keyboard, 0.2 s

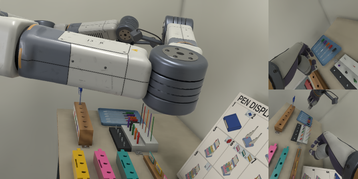R 103 243 982, 0 100 0, 4 0 100, 1, tips 15 35 123, 16 58 125, 6 43 73, -10 40 65, -21 39 59. L -13 287 1291, -9 99 -10, -2 -10 -99, 4, tips 17 -32 106, 18 -60 108, 6 -43 74, -10 -40 66, -21 -39 60. Camera 1245, 3 23 97, 99 -13 0

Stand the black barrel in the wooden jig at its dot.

R> z3 L> d16 f39 w11 q4 x1
